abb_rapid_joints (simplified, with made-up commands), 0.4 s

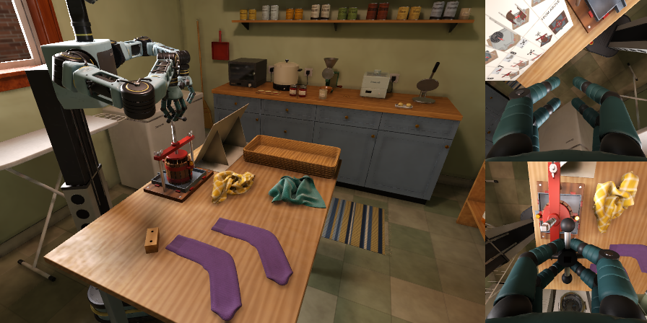R joints 72 36 -72 123 82 -102 112, 363 -76 359, 0 4 -100, 88 -48 -2, 3, tips 19 -8 131, 19 12 131, -19 11 130, -19 -8 130. L joints 102 75 -107 125 -91 83 -114, 389 285 330, 0 0 -100, -96 -29 0, 17, tips 19 17 131, 19 -17 131, -19 -17 131, -19 17 131. Torso joints 928. Base. Camera 500 -1208 725, 12 88 -47, 99 -14 0
T_ROB_R: MoveAbsJ [72.0,36.3,-71.9,123.0,81.9,-101.7,112.2], v10, fine, tool0;
T_ROB_R: g_MoveTo 3.3;
T_ROB_R: Set_thumb [18.6,-7.6,130.5];
T_ROB_R: Set_index [18.6,11.8,130.7];
T_ROB_R: Set_middle [-18.6,11.3,130.4];
T_ROB_R: Set_ring [-18.6,-8.2,130.3];
T_ROB_L: MoveAbsJ [101.7,75.0,-107.4,124.6,-91.0,83.3,-114.0], v10, fine, tool0;
T_ROB_L: g_MoveTo 17.1;
T_ROB_L: Set_thumb [18.8,16.8,131.1];
T_ROB_L: Set_index [18.6,-16.6,131.1];
T_ROB_L: Set_middle [-18.6,-16.6,130.8];
T_ROB_L: Set_ring [-18.6,16.7,131.3];
Set_torso [928.1];
Set_base [0.0,0.0,0.0];

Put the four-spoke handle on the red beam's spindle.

T_ROB_R: MoveAbsJ [76.5,32.6,-72.9,121.7,85.7,-101.8,118.2], v80, fine, tool0;
T_ROB_R: g_MoveTo 0.0;
T_ROB_R: Set_thumb [18.6,2.3,126.0];
T_ROB_R: Set_index [18.6,-3.8,123.9];
T_ROB_R: Set_middle [-18.6,-3.4,123.8];
T_ROB_R: Set_ring [-18.6,6.5,123.2];
T_ROB_L: MoveAbsJ [101.6,75.0,-107.4,124.6,-91.0,83.2,-114.0], v10, fine, tool0;
T_ROB_L: g_MoveTo 17.7;
T_ROB_L: Set_thumb [18.8,16.4,130.9];
T_ROB_L: Set_middle [-18.6,-15.8,130.9];
T_ROB_L: Set_ring [-18.6,16.6,131.2];
Set_base [-0.1,0.3,0.0];
